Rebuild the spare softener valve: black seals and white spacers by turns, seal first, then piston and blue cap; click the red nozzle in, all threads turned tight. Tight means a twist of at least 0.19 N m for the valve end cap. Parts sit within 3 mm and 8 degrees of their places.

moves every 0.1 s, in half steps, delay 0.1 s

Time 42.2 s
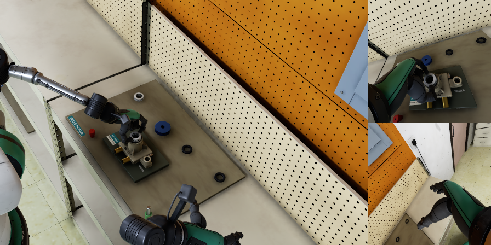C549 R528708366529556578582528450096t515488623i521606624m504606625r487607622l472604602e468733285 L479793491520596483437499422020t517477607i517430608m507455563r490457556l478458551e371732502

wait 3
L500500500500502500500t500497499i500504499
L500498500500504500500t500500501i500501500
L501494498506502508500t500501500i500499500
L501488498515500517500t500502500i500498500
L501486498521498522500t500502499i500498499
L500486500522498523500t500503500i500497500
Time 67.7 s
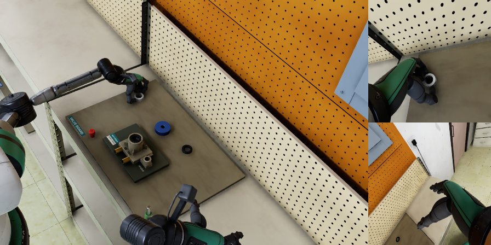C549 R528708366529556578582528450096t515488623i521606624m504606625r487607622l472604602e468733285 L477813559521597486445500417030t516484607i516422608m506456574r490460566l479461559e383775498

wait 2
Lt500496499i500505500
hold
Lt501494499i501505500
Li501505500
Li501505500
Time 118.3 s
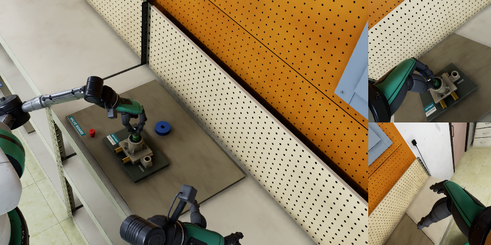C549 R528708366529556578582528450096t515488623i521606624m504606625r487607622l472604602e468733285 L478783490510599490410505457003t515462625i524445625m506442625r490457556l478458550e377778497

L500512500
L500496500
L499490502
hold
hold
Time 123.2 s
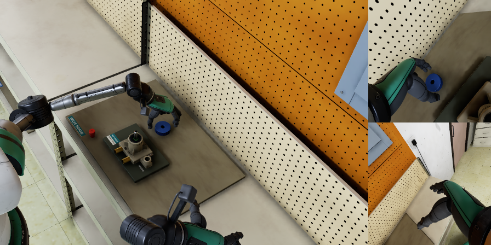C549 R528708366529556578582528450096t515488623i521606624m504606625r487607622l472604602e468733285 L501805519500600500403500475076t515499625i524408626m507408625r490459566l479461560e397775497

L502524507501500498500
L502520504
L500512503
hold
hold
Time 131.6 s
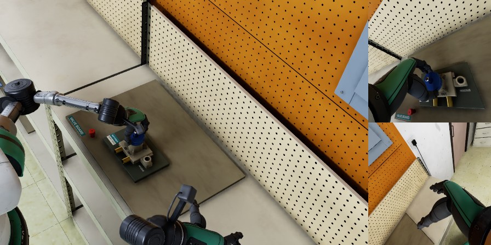C549 R528708366529556578582528450096t515488623i521606624m504606625r487607622l472604602e468733285 L479790491500600500442501418051t515489624i524423625m507422625r490457556l478458551e387764502

hold
hold
Lt499484498i499506499
L500500500500508500500
L499500502500522500500
L499502502499544502500
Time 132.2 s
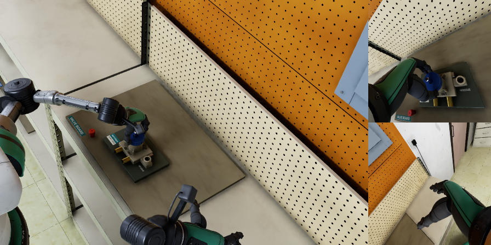C549 R528708366529556578582528450096t515488623i521606624m504606625r487607622l472604602e468733285 L479790491500600500439501421051t515489624i524423625m507422625r490457556l478458551e387763502

L498502499499568502500
L500504497499586502500e430350500
L498504496499594502500e449376490
L497504497497594500500
L500504497497594497500
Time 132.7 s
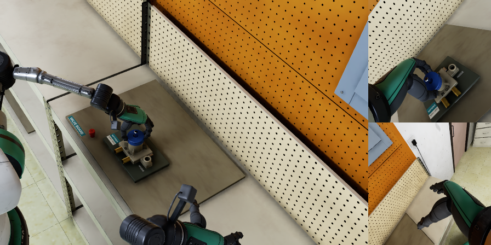C549 R528708366529556578582528450096t515488623i521606624m504606625r487607622l472604602e467733285 L479790491499600501403499476051t515488624i524422625m506421625r490457556l478458551e373738503

L500502497497592497500t501486499i500508500m500510498
L500502497498592499500
L500502497500600500500
L500502497500610500500
L498502496500614500500
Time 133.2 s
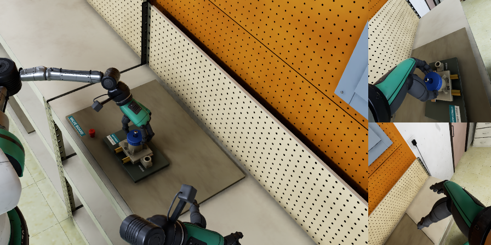C549 R528708366529556578582528450096t515488623i521606624m504606625r487607622l472604602e467733285 L479790491500600501417500556051t515488624i524423626m507422625r490457556l478458551e376745504

L497502497500616500500
L497500497500616500500
L498500496500610503500e614518471
L500500497500590503500e582488479
L500498497502570501500e556472489
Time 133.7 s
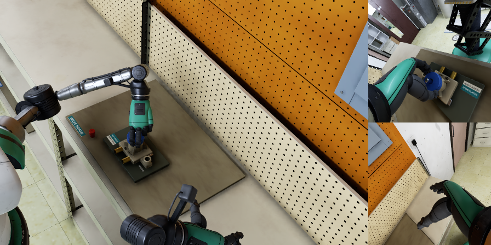C549 R528708366529556578582528450096t515488623i521606624m504606625r487607622l472604602e468733285 L479791490500600500501500600051t515489624i524423626m507423625r490457556l478458551e404765499

L500498497502558501500
L500498497502556501500
L500498497500556500500
L498498499500556500500
L498498499500554500500
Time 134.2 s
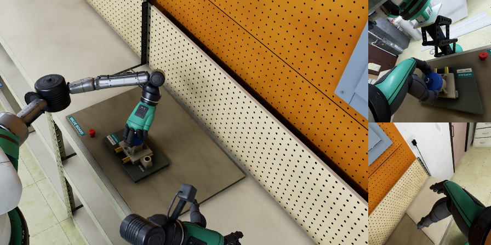C549 R528708366529556578582528450096t515488623i521606624m504606625r487607622l472604602e468733285 L478791490500600500550500586051t516489624i524423626m507423625r490457556l478458551e414753497

L498498499502556501500
L500498500502568501500
L499498502500580503500
L499496502499570502500t498483498i499505499m499507498
L499496502500538500500
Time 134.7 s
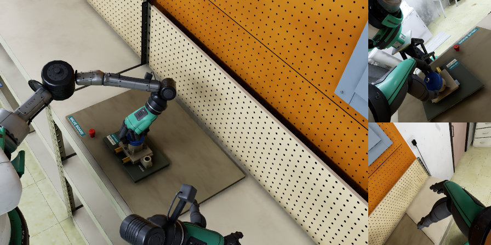C549 R528708366529556578582528450096t515488623i521606624m504606625r487607622l472604602e468733285 L478791490500600500590500543051t516489624i524423626m507423625r490457556l478458551e421735493

L500498500500512500500
hold
hold
L498498499502498501500t500491499i500503499m500504499
L500498497502494501500t500499500i500501500m500501500
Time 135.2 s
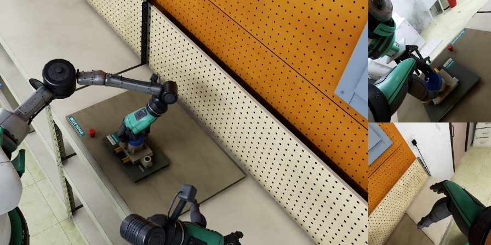C549 R528708366529556578582528450096t515488623i521606624m504606625r487607622l472604602e468733285 L478791490500600500594500534051t515489624i524423625m506423625r490457556l478458551e423732491

L500498497502482501500t500501500i500499500m500499500
L498498499501466498500t500501500i500498500m500499500e491498505
L498498499501434498500t500502500i500498500m500498500
L498498499501404498500t501502500i500497500m500497500
L498500499500390497500t501504500i500494500m500494500r500502502l500501501e439508533
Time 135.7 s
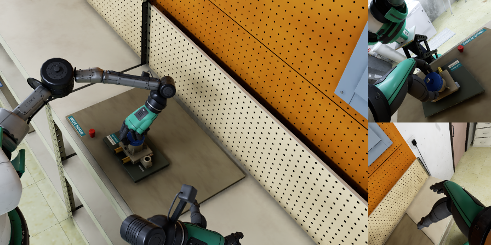C549 R528708366529556578582528450096t515488623i521606624m504606625r487607622l472604602e468733285 L478790490500600501576500565056t514492624i524420625m506420625r490457556l478458551e421732492

L500500500500388497500r500502506l501502505
L501500498500386497500t501500500r500500505l500501504
L500498497500386497500t500498500r500501504l501502504
L500498500500386497500r500500502l501502503
L500498500500386497500r500500502l501501503
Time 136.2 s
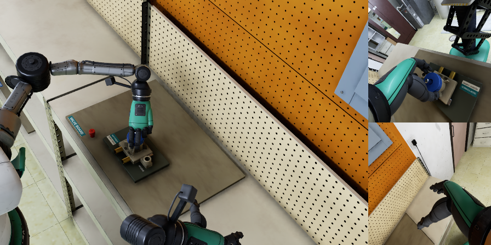C549 R528708366529556578582528450096t515488623i521606624m504606625r487607622l472604602e468733285 L478791490499600501495499600063t515494624i524415625m506415625r490459561l478460555e401736501

L500498500501384498500r500500502
L503498500503386497500t500499500r500500502
L503498500501390496500r500500502l500500502
L502498501501394496500r500500502
L502498501503396497500
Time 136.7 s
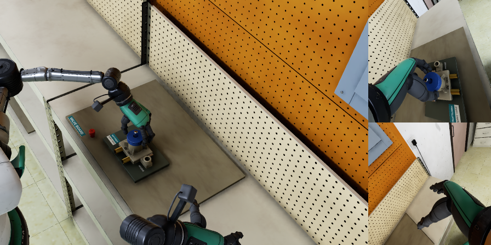C549 R528708366529556578582528450096t515488623i521606624m504606625r487607622l472604602e468733285 L479791490499600500409499541062t515492624i524415625m506415625r490459565l479461559e377746504

L502498501503396497500
L502498501503394497500
L502498501501392498500
L502498501501390498500
L500498503501388498500e578456502
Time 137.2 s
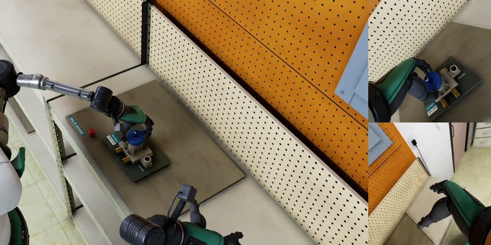C549 R528708366529556578582528450096t515488623i521606624m504606625r487607622l472604602e468733285 L479790490500600500413500450062t515492624i524415625m506415625r490459566l479461560e375747504

L499500502501388498500
L499498502501386498500
L497502500502410501500e589458482
L498500499503454503500
hold
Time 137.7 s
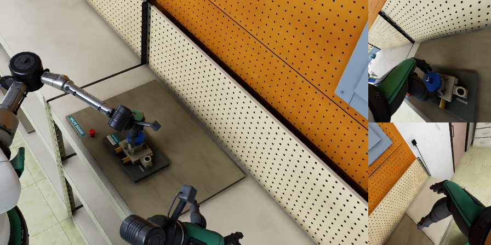C549 R528708366529556578582528450096t515488623i521606624m504606625r487607622l472604602e467733284 L479790491501600500484500401062t515492624i524415625m506415625r490459566l479461560e396737502

L497498500
hold
hold
L500502500499502502500t500497500i500503500m500503500
L502504501497504500500t500494500i500505500m500505500
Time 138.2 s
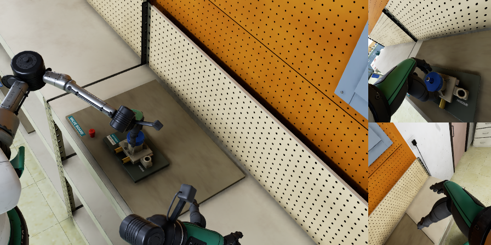C549 R528708366529556578582528450096t515488623i521606624m504606625r487607622l472604602e467733285 L478790491500600501486501401062t515492624i524415625m506415625r490459566l479461560e398735502

Li500505500
L500500500500506500500t499500500i500505500m500505500
L500498500500518500500i500505500m500505500
L500500500500536500500i500505500
L500500500499568502500t500496500i499501500m501500500
